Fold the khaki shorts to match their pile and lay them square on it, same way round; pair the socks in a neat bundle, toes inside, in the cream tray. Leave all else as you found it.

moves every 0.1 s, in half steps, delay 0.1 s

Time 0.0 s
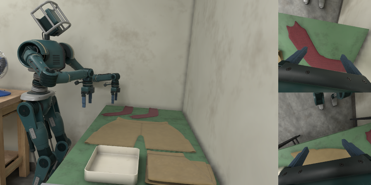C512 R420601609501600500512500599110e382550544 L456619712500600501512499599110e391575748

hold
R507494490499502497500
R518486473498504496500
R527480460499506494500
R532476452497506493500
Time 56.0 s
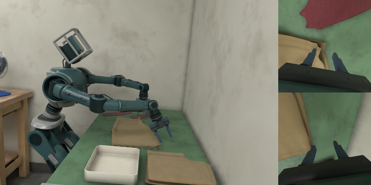C512 R549626549547588494585456528057e453575524 L515628652500600500600500495054e463572707

R484490523483476496500 L484530502
R483490525483476496500 L493528500
R482490527483474496500 L499522502
R481492528483474496500 L507514500
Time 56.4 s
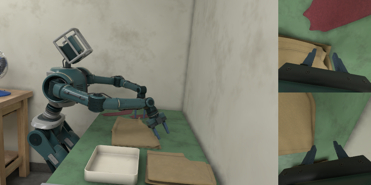C512 R545624554551586492577458548057e451574521 L512634652500600500600500495054e462575708

R480492530482472498500 L513508499
R478494529482472498500 L516506498
R477496530482472495500 L517504499
R479498532482472495500 L520504499
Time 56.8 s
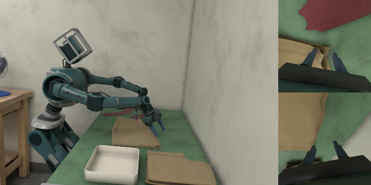C512 R541622561555583492564465569057e450572519 L514636652500600500600500495054e463576706

R478498533483474496500 L517504499
R475500534483474496500 L516504498
R475502534482474498500 L514502500
R475502534482474498500 L514502500
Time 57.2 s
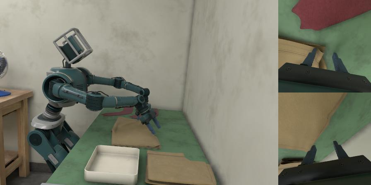C512 R535622568559580492547473584057e450571519 L518637652500600500600500495054e464576703

R477502535483474496500 L514502500
R476506532483476496500 L513502499
R477506530485478497500 L508502498
R477506530487478498500
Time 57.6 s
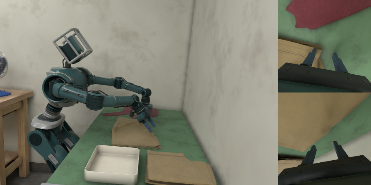C512 R531623574562578493532483593057e450571519 L521637652499600500600501495054e465576701

R477506530488480497500 L502502501
R478508529488480497500 L502504501
R481508525488482497500 L500504500
R483506522489484498500
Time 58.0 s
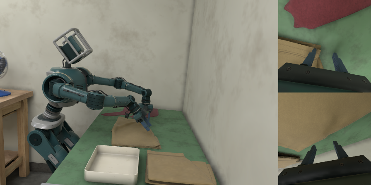C512 R526624581565576496514493599057e451571520 L521638652500600500600500495054e465576701

R483506522491486499500 L500502500
R485506519494488498500
R492504512496494499500
hold
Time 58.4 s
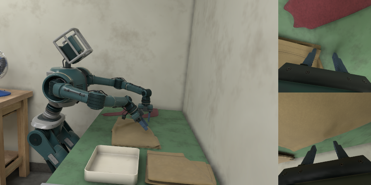C512 R522626586567574498504499600057e451571521 L521638652500600500600500495054e465577701

R500500500500500500500
hold
L500498500500500500503
L500486500499498497500
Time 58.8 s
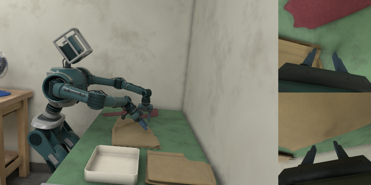C512 R522626586567574497504500600057e451571521 L521638652499600500600501495054e465576701

L498472499499494494500
R500500500 L494464498500492493500
L492466497501492496500e496478514
L492470497501492496500
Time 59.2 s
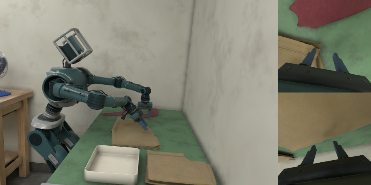C512 R522626586567574497504500600057e451571521 L520633651503600500600497499057e464574703

L491474496499490494500
L488482497498488492500
L487484494498486492500
L482486491498484492500
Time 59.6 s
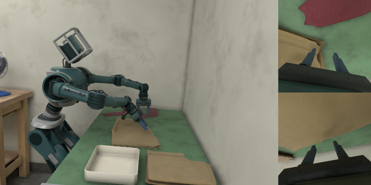C512 R522626586567574497504500600057e451570521 L518627651509600500599491508057e463571707

L479486488497480491500
L474488485497478491500
L469488482496476488500
L466490479494474487500
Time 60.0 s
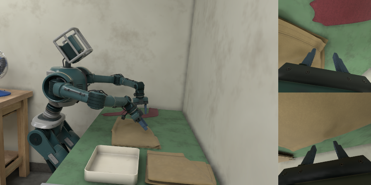C512 R522626586567574497504500600057e451570521 L514624648515599499597485521057e462570710

L465490477493474488500
L463492476493472488500e497492508
Re502494501 L462494474492472487500
L465494474492472487500
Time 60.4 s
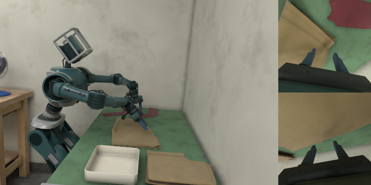C512 R522626586567574497504500600057e451571521 L506622643526597499588477541057e461570712

L465494474492472487500
L466498472491474489500
L469500474491476489500
L469500474489476488500
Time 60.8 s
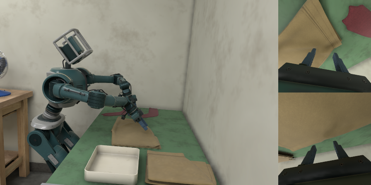C512 R522626586567574497504500600057e452570521 L497621637536593499574472562057e462570711

L467502473488474489500
L468504472488474489500
L467504471486474488500
L465506469486474488500
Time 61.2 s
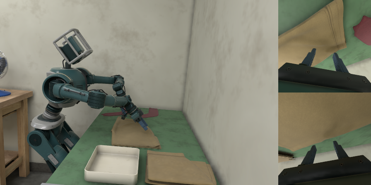C512 R522626586567574497504500600057e452570522 L490621631545589498558472577057e464573706

L468506469486476488500
L469506467486476488500
L469506467486476488500
L472506467485478490500
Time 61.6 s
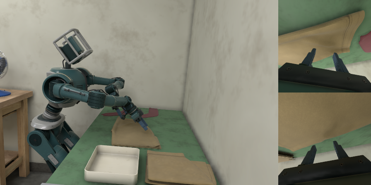C512 R522626586567574497504500600057e452570522 L483623624554584498539477589057e466578698

L477506466485480490500
L480506465487482491500
L485506466488484492500
L492504466492488494500
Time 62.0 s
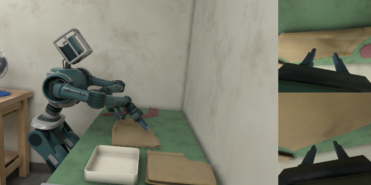C512 R522626586567574497504500600057e452570522 L479624617559580498526484595057e467581690

L496504466491490496500
L499504466491490496500
L499504466492490497500e500504464
L499502466493492496500
